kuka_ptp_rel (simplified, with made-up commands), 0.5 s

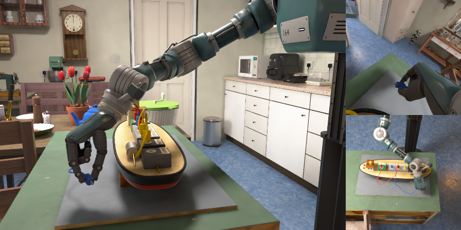R joints 60 10 -84 71 37 -48 57, 611 145 895, -3 18 -98, 94 33 3, 1, tips 13 35 124, 17 59 126, 6 43 69, -10 40 61, -21 40 55. Torso joints 805. Camera 496 734 1136, -11 -98 -19, -99 11 0

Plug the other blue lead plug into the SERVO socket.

PTP_REL {A1 7.82, A2 -0.72, A3 -5.40, A4 11.20, A5 -8.66, A6 -13.60, A7 -1.09}
GRIP(0.0)
SET_thumb({thumb_x -0.3, thumb_y 1.9, thumb_z -0.5})
SET_index({index_x 0.0, index_y -1.6, index_z -0.1})
SET_middle({middle_x 0.1, middle_y 0.3, middle_z -5.4})
SET_ring({ring_x 0.2, ring_y 1.0, ring_z -3.0})
SET_little({little_x -0.8, little_y -0.2, little_z -2.7})
